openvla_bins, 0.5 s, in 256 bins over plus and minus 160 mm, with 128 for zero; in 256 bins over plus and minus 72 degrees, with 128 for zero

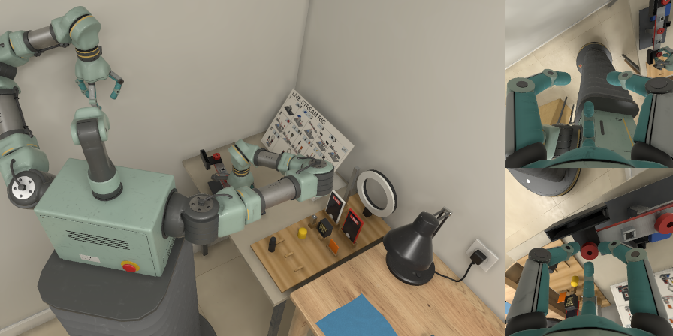R -48 112 1490, -6 68 73, 45 -64 63, 33, tips 0 -24 147, 21 13 146, -21 12 147. L -451 -201 1202, -6 69 72, 83 -37 42, 59, tips 0 38 139, 32 -19 139, -32 -19 139. Base. Camera 1340, 6 -68 -73

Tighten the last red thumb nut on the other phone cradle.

128 130 130 127 138 138 20 128 129 127 128 128 128 129 127 127 128 128 128 128 128 128 106 128 128 128 128 128 128 128 128 128 128 128 128
